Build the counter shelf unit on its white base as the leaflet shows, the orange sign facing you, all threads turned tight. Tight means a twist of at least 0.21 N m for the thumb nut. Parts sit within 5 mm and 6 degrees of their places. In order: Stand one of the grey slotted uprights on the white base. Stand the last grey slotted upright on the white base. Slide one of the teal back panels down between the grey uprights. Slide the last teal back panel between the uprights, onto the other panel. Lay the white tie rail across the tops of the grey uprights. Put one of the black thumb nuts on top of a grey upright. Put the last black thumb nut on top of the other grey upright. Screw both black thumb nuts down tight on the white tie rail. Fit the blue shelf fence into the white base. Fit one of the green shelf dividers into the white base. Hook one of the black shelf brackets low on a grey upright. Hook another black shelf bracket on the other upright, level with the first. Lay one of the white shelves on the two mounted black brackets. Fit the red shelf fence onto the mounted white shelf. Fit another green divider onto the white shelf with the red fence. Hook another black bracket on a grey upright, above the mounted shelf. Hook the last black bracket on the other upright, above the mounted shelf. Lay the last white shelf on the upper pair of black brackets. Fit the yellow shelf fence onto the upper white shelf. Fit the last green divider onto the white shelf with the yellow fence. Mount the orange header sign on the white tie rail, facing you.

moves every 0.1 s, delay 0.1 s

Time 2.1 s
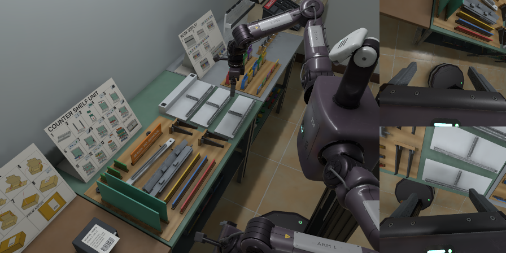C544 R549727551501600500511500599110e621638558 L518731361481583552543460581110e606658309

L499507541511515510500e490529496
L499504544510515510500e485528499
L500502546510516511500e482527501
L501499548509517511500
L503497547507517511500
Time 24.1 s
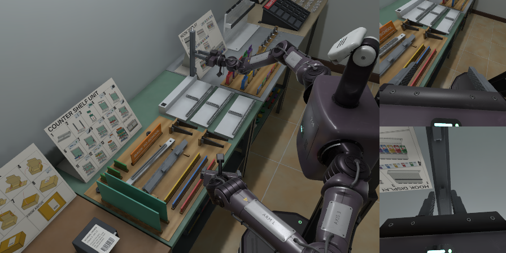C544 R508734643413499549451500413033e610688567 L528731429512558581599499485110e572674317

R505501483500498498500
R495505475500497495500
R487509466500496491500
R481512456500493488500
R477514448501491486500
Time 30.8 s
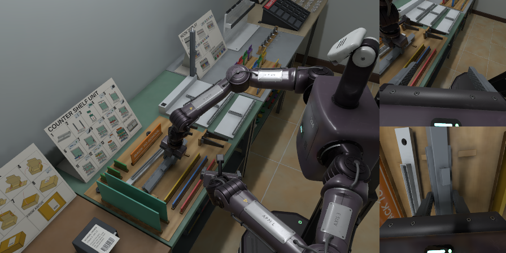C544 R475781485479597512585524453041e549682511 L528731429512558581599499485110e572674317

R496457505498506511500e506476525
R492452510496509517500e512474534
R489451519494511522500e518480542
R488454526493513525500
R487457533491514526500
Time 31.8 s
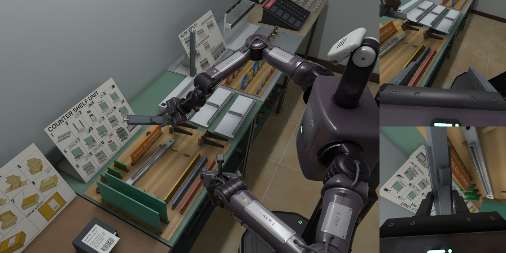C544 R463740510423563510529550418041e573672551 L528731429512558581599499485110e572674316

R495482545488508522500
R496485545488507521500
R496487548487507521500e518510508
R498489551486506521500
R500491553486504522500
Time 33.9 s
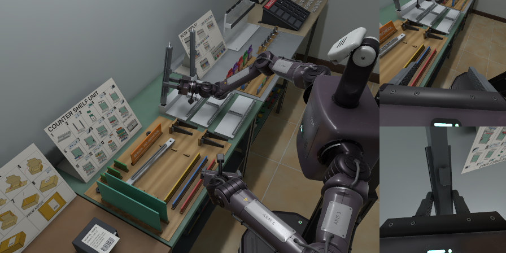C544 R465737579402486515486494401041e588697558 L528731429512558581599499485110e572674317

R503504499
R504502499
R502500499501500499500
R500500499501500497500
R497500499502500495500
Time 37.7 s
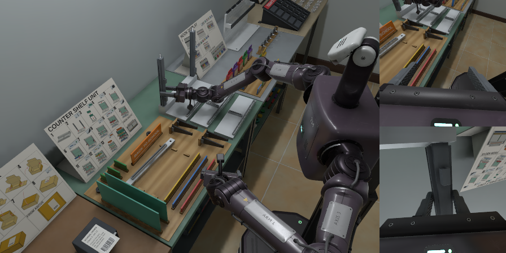C544 R460751578401499514486500401041e583702553 L528731429512558581599499485110e572674317

hold
hold
hold
R501499499
R502500499
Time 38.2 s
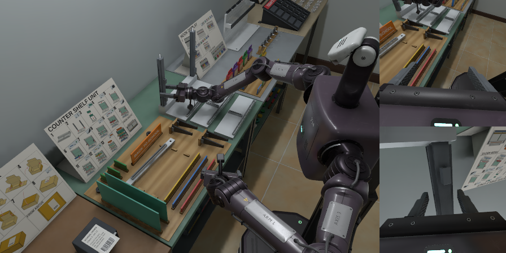C544 R460751578401499514486500401061e583701554 L528730429512558581599499485110e572674317

R507500498
R513500498
R520499497
R526499495
R528499495
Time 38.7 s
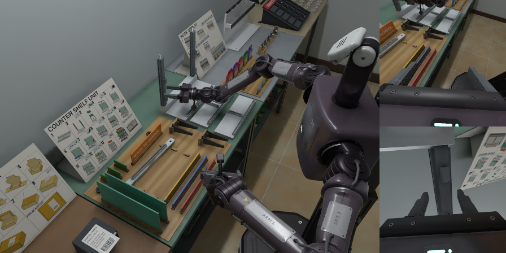C544 R467751577401499514486500401061e587700557 L528731429512558581599499485110e572674317

R526499493499499499500
R519497487497496497500
R512495480494493495500
R504493472491490491500
R500492466489488487500
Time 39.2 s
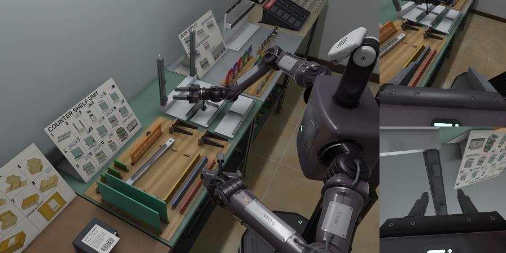C544 R477750568400509505495492400061e600691564 L528731429512558581599499485110e572674317

R497491462488487484500
R497491461489487483500
R499491462491489482500e504481503
R501494463492492481500
R503494463494494480500
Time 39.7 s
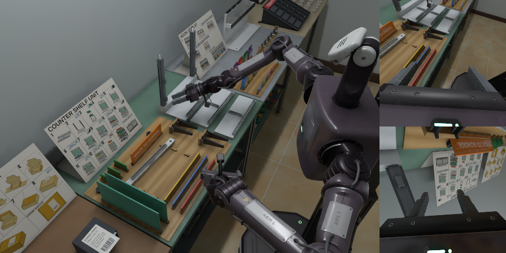C544 R476746548410538480509472404061e604681567 L528731429512558581599499485110e572674317

R505496462497497479500
R507497461499501479500
R510500460501505479500
R511502458503510480500
R510504456504514482500e459485484
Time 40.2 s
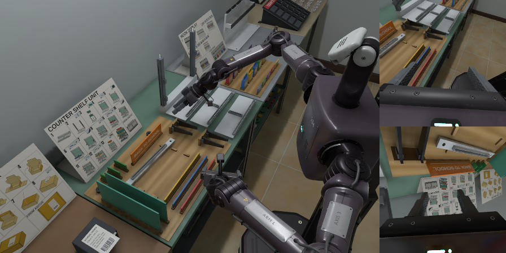C544 R480746526429569484492470405061e596675565 L528730429512558581599499485110e572674317

R507505453506516485500e447483475
R504506453507516489500
R501506457506513493500
R499506465504508497500
R499504476502504499500
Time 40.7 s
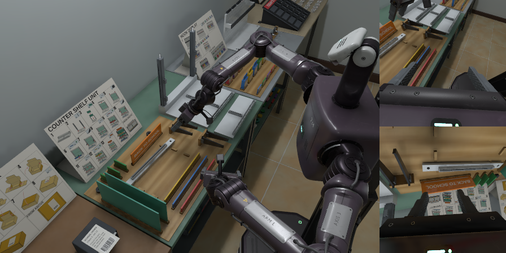C544 R481749503441581508464483408061e572669550 L528731428512558581599499485110e572674317

R500503487
R501500494
hold
hold
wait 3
B506501502
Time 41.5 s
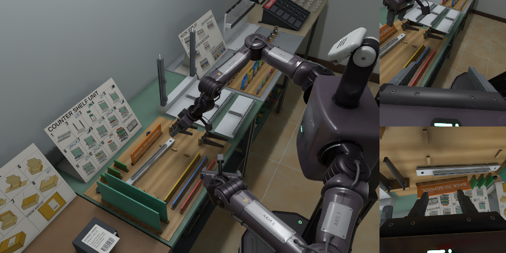C544 R481749499442581509463483409061e569670547 L528731429512558581599499485110e572674317

B515503506
B525505511
B533507514
R498501499 L498501499500501500500 B540508516
B544509517
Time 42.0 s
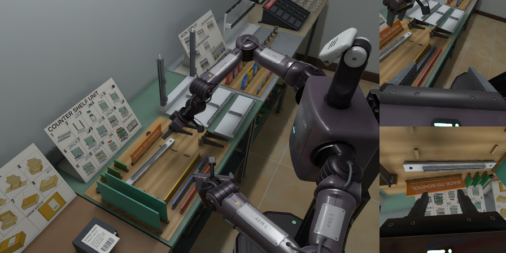C544 R470749494442581507466483408061e555670544 L518730425510558581599499488110e565674314

B545509518
L503498500 B544509518
B541509517
B535508515
B528506512
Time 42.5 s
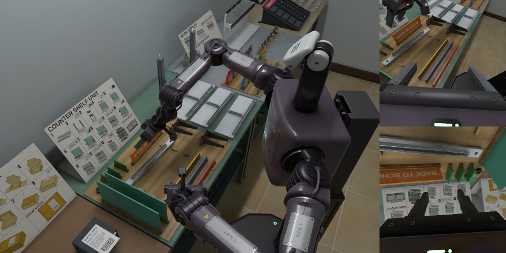C544 R441750480442581503472483405061e524670536 L494731414505558581600500494110e549674307

B520504508
B510502504
hold
hold
hold
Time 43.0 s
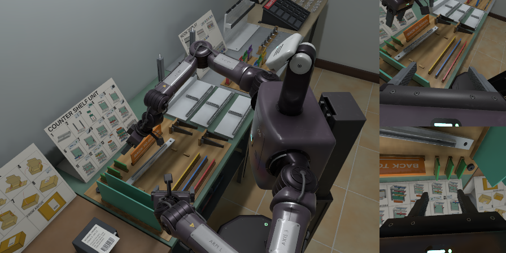C544 R431749474441581502475483405061e512669533 L486730410503558581600500497110e544674304

hold
hold
hold
hold
hold
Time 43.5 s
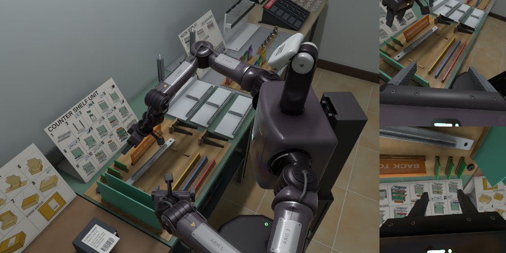C544 R431750474442581501475483405061e512670532 L486731410503558581600499497110e543674304

hold
R501499500
R501497496
R503494489499500499500
R506490479497501496500
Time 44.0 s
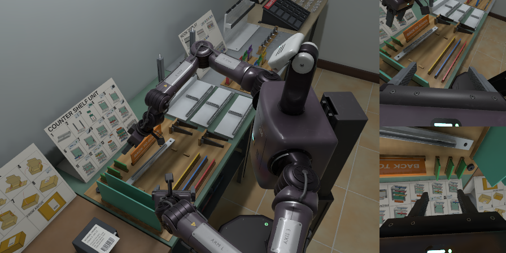C544 R431749473442581501475483405061e511669531 L486730410503558581600500497110e543674304

R508487470496501491461
R511486462494502485500
R514488457493504480500
R516492457495505478500e479491454
R517495458497506477500e481484445
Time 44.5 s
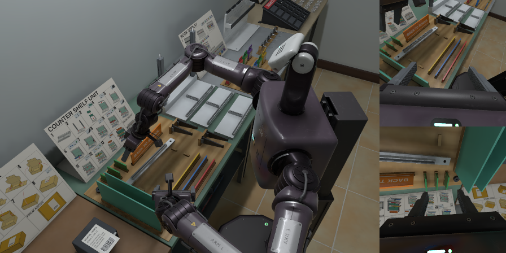C544 R437743454464593495465482408060e502665514 L486730410503558581600500497110e543674304

R516498458499506478500e485481436
R515501458502506481500e490484429
R512503461503505486500e496491433
R509504466502504491500e501495443
R506504477501502496500e502500460
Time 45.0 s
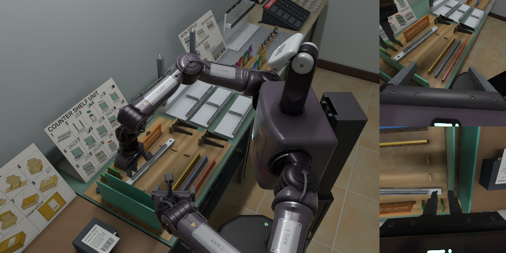C544 R444743431498600499452498412022e498658480 L486731409503558582600500497110e543674304

R504501487e501502477
R503501495500500500500e501502488
hold
hold
hold
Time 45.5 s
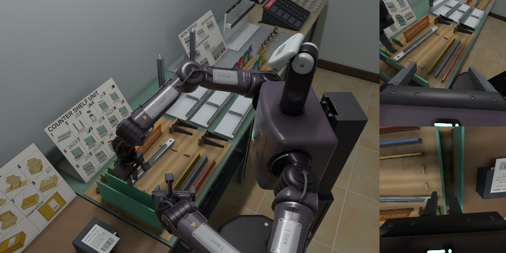C544 R445744425500600500451500413022e499658475 L486730410503558581600500497110e543674304

R501504501
R501509501
R501514502
R501518502
R502518501
